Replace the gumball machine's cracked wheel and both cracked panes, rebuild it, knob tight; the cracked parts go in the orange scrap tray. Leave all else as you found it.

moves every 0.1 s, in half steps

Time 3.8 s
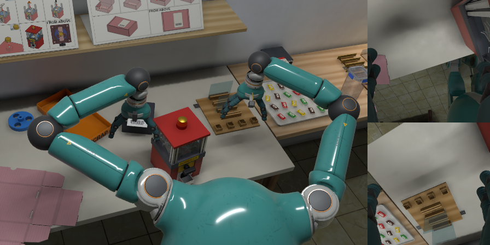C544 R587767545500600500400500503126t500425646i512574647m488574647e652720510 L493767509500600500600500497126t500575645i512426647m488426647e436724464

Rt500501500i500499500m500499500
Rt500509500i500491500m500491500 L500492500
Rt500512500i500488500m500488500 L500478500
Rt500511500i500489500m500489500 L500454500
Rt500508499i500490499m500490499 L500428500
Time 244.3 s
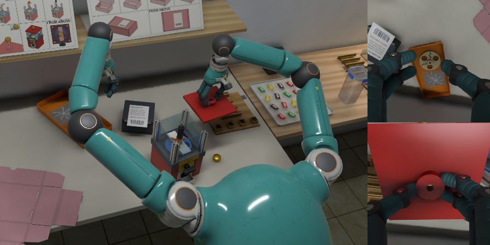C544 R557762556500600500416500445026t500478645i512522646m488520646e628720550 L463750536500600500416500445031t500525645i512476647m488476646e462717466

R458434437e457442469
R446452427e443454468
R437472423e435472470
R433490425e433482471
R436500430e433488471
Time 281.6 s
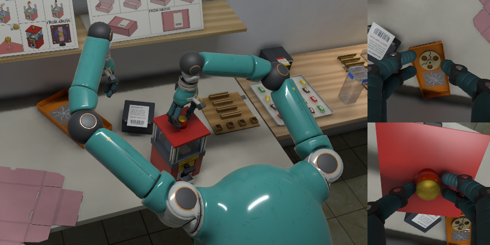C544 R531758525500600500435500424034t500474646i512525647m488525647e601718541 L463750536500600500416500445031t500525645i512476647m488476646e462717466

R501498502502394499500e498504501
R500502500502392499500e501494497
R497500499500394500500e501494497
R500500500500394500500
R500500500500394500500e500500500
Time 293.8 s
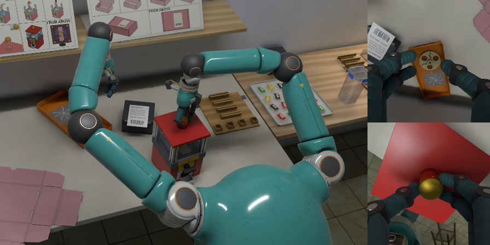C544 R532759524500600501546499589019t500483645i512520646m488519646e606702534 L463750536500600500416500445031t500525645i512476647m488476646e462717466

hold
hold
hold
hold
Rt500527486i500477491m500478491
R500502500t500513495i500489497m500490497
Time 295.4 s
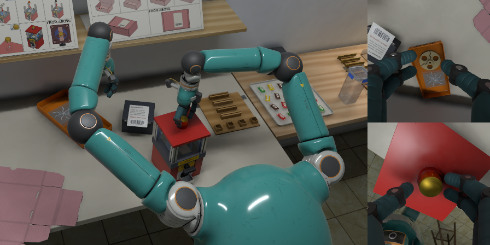C544 R532757524500600500547500588039t500471645i512528646m488528646e606702534 L463750536500600500416500445031t500525645i512476647m488476646e462717466

R500460500
R509456504500496500500
R523458508500488500500
R539470513500478500500
R550482516500472500500e547494515
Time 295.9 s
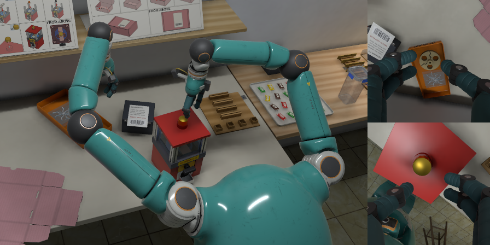C544 R537747526499600500539500592040t500471645i512528646m488528646e610699534 L463750536500600500416500445031t500525645i512476647m488476646e462717466

R556488519500468500500e553496516
R556490519500466500500
R557490521499466498500
R559490520501468497500
R558490518500468500500
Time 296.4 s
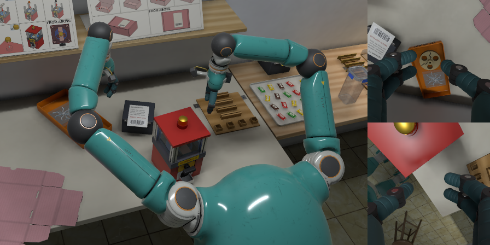C544 R553744531500600500509500600040t500471645i512528646m488528646e625700539 L463750536500600500416500445031t500525645i512476647m488476646e462717466

R556490519500468500500
R545492516500476500500
R529496511499484498500
R515498506499490498500
hold
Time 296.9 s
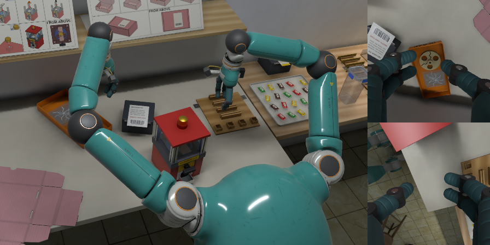C544 R563742534500600499488501599040t500471645i512528646m488528646e634703542 L463750536500600500416500445031t500525645i512476647m488476646e462717466

hold
hold
hold
hold
hold
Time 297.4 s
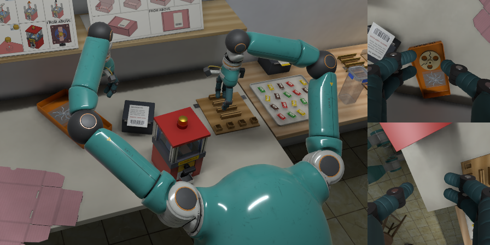C544 R563742534500600499488501599040t500471645i512528646m488528646e634703542 L463750536500600500416500445031t500525645i512476647m488476646e462717466

hold
hold
hold
hold
hold
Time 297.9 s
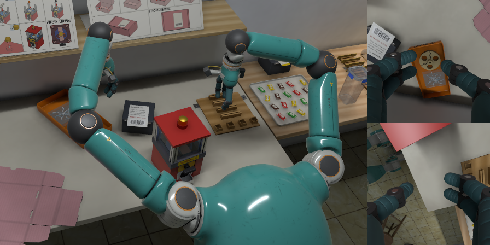C544 R563742534500600499488501599040t500471645i512528646m488528646e634703542 L463750536500600500416500445031t500525645i512476647m488476646e462717466

done
